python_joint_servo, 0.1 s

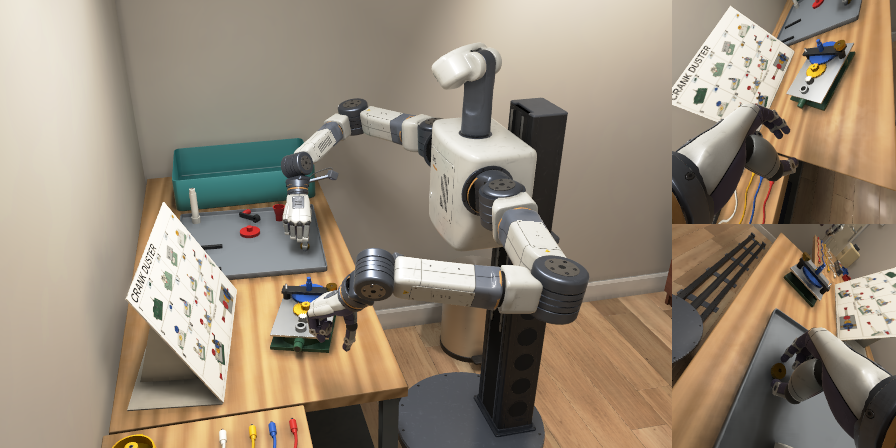R joints 86 64 -97 113 108 -50 -41, 460 -190 26, 0 0 -100, 17 99 0, 19, tips 15 23 124, 15 70 125, 6 43 74, -10 40 66, -21 39 60. L joints 83 85 -76 99 113 -67 -39, 489 411 132, 0 0 -100, -64 77 0, 40, tips 15 -20 124, 23 -75 125, 6 -75 125, -10 -41 65, -22 -39 59. Torso joints 608. Base. Camera 677 1453 926, -16 -88 -45, -98 20 -2
right.servo_j([1.504, 1.117, -1.698, 1.969, 1.878, -0.880, -0.713])
right.gripper.move(0.019)
right.move_thumb(0.015, 0.023, 0.124)
right.move_index(0.015, 0.070, 0.125)
right.move_middle(0.006, 0.043, 0.074)
right.move_ring(-0.010, 0.040, 0.066)
right.move_little(-0.021, 0.039, 0.060)
left.servo_j([1.450, 1.479, -1.326, 1.734, 1.974, -1.171, -0.684])
left.gripper.move(0.040)
left.move_thumb(0.015, -0.020, 0.124)
left.move_index(0.023, -0.075, 0.125)
left.move_middle(0.006, -0.075, 0.125)
left.move_ring(-0.010, -0.041, 0.065)
left.move_little(-0.022, -0.039, 0.059)
torso.move(0.608)
base.move(0.000, 0.000, 0.000)

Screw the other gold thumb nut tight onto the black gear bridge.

right.servo_j([1.493, 1.115, -1.701, 1.966, 1.871, -0.870, -0.717])
right.gripper.move(0.015)
right.move_thumb(0.015, 0.025, 0.124)
right.move_index(0.015, 0.068, 0.125)
right.move_middle(0.006, 0.044, 0.073)
right.move_ring(-0.010, 0.040, 0.065)
left.move_thumb(0.015, -0.019, 0.124)
left.move_little(-0.021, -0.039, 0.059)
